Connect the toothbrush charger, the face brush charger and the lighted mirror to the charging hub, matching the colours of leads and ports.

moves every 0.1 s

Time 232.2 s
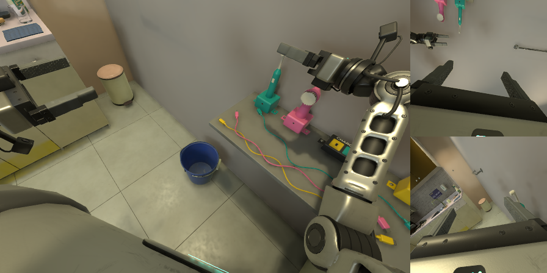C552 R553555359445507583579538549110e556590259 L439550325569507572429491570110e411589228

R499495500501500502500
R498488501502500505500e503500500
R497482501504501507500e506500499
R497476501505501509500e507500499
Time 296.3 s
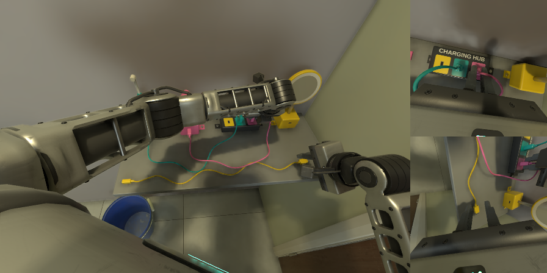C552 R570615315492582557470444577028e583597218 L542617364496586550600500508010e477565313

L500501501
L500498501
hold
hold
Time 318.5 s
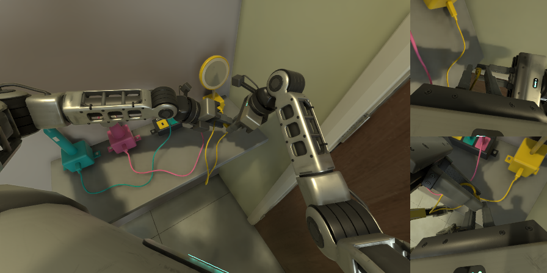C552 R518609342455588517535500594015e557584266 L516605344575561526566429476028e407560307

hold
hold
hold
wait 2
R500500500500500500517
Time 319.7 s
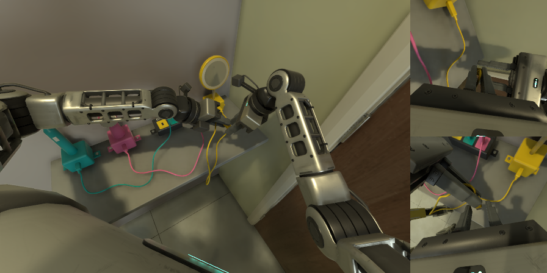C552 R519609342455588517535500594032e557584265 L516605344574562526567430477010e407560307

R511479496 L483496507499489511500
R512476495 L475493509499486513500
R510481496 L469492509499486513500
R506488498 L465493509499486514500
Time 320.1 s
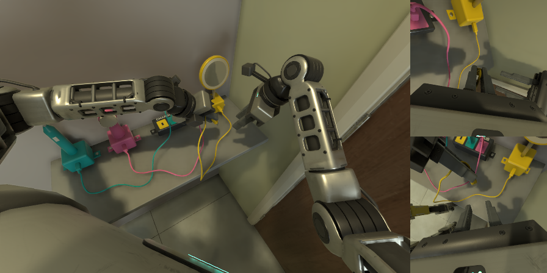C552 R523600340455588517535500594032e559583266 L504602347554575538582444493010e405558307

R502496499 L463493510499487514500
L462492509499487513500
L461492508499487513500
L461492509499486513500e494487501
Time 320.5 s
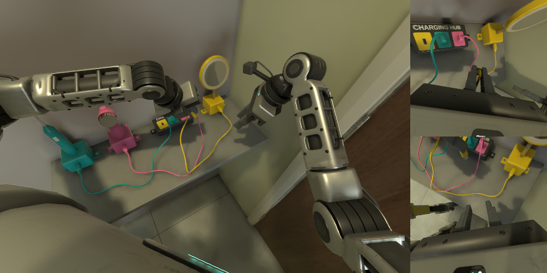C552 R524599340455588517535500594032e559583267 L487599351530584546591461511010e402553306

L462492508499486513500e496487502
L462492508499487514500
L462493507498487514500
L463497508498486513500
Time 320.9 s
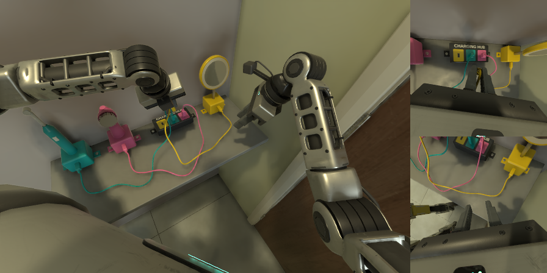C552 R523599340455588517535500594032e559583267 L471596354503588547593480531010e400548307

L466504508499486513500
L474519508499488513500
L482531507499489511500
L489532505500492508500
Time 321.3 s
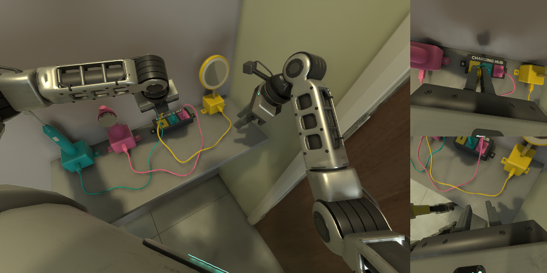C552 R523599340455588517535500594032e559583267 L460605357480588544588496547010e403551308

L494526504500495506500
L498514502500497503500
L500505500
hold
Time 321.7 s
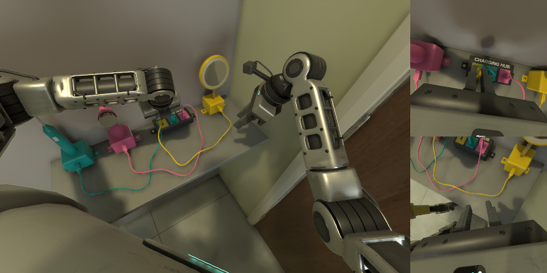C552 R523599340455588517535500594032e559583267 L459610358475587543586500551010e406554309

hold
hold
L500506501499502500500
L500512501499503499500
L500513500
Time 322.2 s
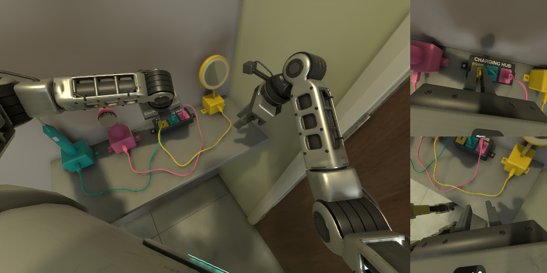C552 R523599340455588517535500594032e559583267 L459612358476587543587500549010e406555309

L500510500
L501508500
L500506501
L499504502e500497501
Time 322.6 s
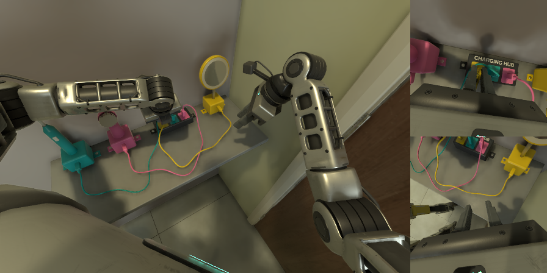C552 R523599340455588517535500594032e559583267 L460616358477587543588499548010e406556309

L498504503
L497505504
L497506503
L499505502
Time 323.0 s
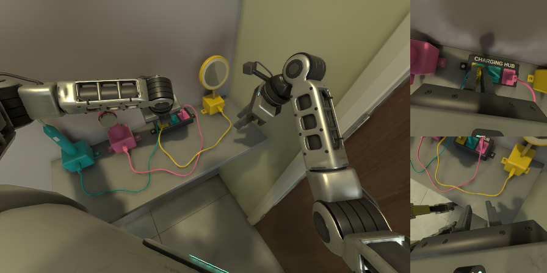C552 R523599340455588517535500594032e559583267 L459617359477587543588500548010e406555309

L500507501
L500509500
L501511500
hold
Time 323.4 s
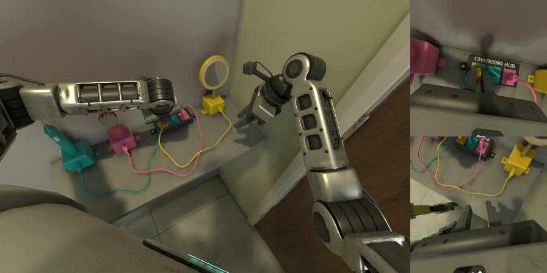C552 R523599340455588517535500594032e559583267 L459617359476587544587500549010e406556309

hold
L500509500
hold
hold
L500510500
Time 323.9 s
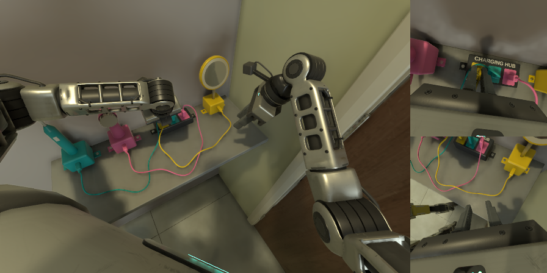C552 R523599340455588517535500594032e559583267 L459617359476587544587500548010e406556309

L500513500
L500514500
L500515500
L500515500
L500516500
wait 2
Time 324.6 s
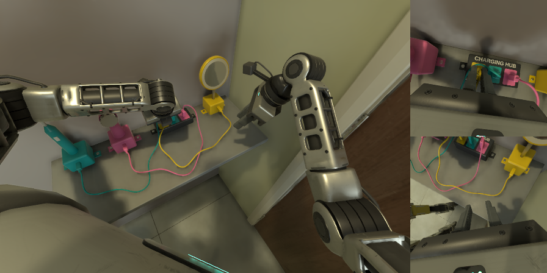C552 R523599340455587517535500594032e559583268 L459618360476586544587500549010e407557310

hold
R500501502
L500517500
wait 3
L500511500
L500505500
L500501500
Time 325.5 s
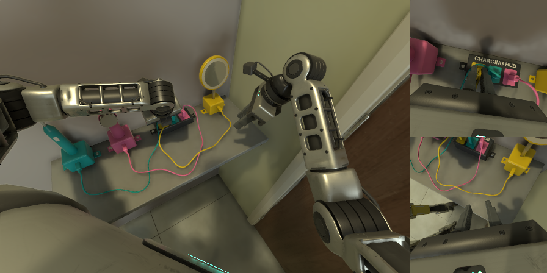C552 R524599340455588517535500594032e559583267 L459618359476587544587500549010e406556309

L500498500
hold
hold
L500497500500500499517
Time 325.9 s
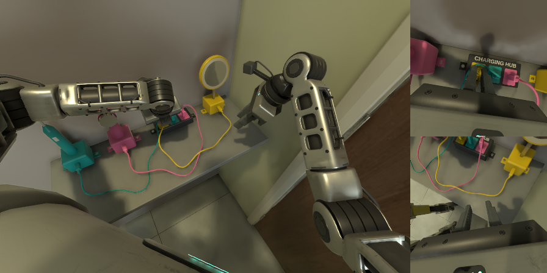C552 R524599340455588517535500594032e559583267 L459618359477587543588500548010e406556308

hold
L500499500500500500500
hold
hold
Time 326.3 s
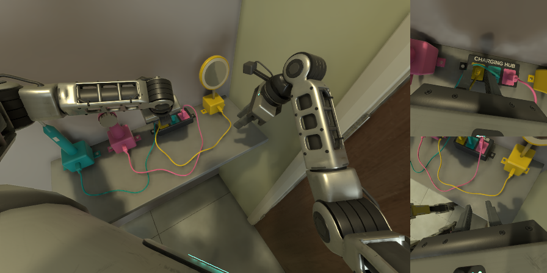C552 R523599340455588517535500594032e559583267 L459617359477587543588499548027e406556308

hold
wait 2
L504491493
L508481486
L511469481
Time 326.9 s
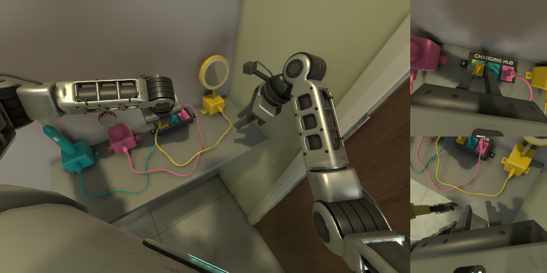C552 R524599340455588517535500594032e559583267 L461613356477587543588499548027e406555309

L512463478
L514461475e505490508
L517464471
L519469468
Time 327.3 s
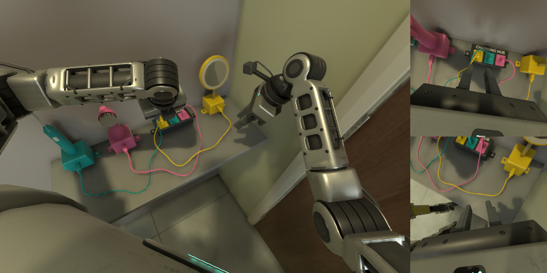C552 R524599340455588517535500594032e559583267 L467597345477587544588499548027e408552312

R500500500500500500540 L519474467500500500540e519492514
R500500500500500500540 L516481473500500500540e517485515
R500500500500500500540 L511487480499500501540e514487512
R500500500500500500538 L506494490499500500540e508493506
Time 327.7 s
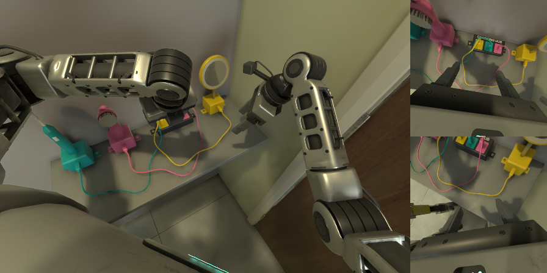C552 R524599340455588517535500594084e559583267 L474588333477587544588499548085e415547317

L502498497500500500525
hold
hold
hold
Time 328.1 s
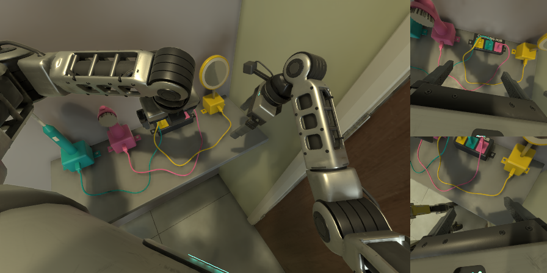C552 R524599340455588517535500594110e559583267 L474587333477587544588499548110e416547318

hold
hold
hold
hold
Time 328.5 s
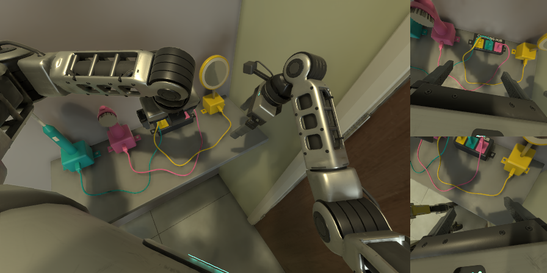C552 R524599340455588517535500594110e559583267 L474587333477587544588499548110e416547318

hold
hold
hold
hold
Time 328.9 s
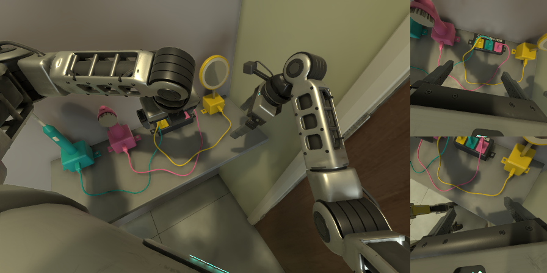C552 R524599340455588517535500594110e559583267 L474587333477587544588499548110e416547318

done
